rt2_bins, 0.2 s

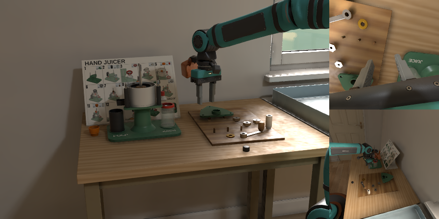R 550 215 144, 0 1 -100, -28 96 1, 46. Camera -672 712 505, 92 -25 -29, -27 -96 -3

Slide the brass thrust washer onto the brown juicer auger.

0 107 106 104 127 129 134 147
